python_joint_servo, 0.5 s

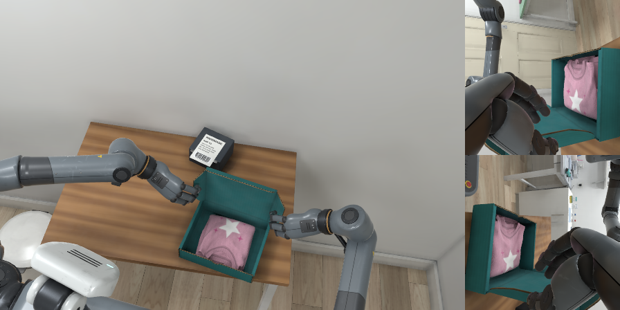R joints 15 61 -3 80 -65 90 39, 532 -323 190, 57 40 -72, -58 82 0, 30, tips 16 23 124, 26 71 125, 6 70 125, -15 71 121. L joints 67 60 -67 115 107 -36 -86, 549 -27 191, 55 -41 -73, 59 81 -1, 31, tips 17 -23 124, 26 -70 125, 6 -70 124, -15 -71 121. Torso joints 636. Base. Camera -112 -246 1323, 58 9 -81, 25 -97 8
right.servo_j([0.254, 1.062, -0.056, 1.393, -1.135, 1.570, 0.684])
right.gripper.move(0.030)
right.move_thumb(0.016, 0.023, 0.124)
right.move_index(0.026, 0.071, 0.125)
right.move_middle(0.006, 0.070, 0.125)
right.move_ring(-0.015, 0.071, 0.121)
left.servo_j([1.170, 1.046, -1.169, 2.004, 1.874, -0.621, -1.504])
left.gripper.move(0.031)
left.move_thumb(0.017, -0.023, 0.124)
left.move_index(0.026, -0.070, 0.125)
left.move_middle(0.006, -0.070, 0.124)
left.move_ring(-0.015, -0.071, 0.121)
torso.move(0.636)
base.move(0.000, 0.000, 0.000)

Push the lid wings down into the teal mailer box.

right.servo_j([0.331, 1.047, -0.106, 1.329, -1.141, 1.612, 0.650])
right.move_index(0.025, 0.070, 0.125)
left.servo_j([1.186, 1.015, -1.172, 1.958, 1.886, -0.633, -1.517])
left.move_thumb(0.017, -0.023, 0.123)
left.move_index(0.026, -0.070, 0.124)
left.move_ring(-0.015, -0.072, 0.121)
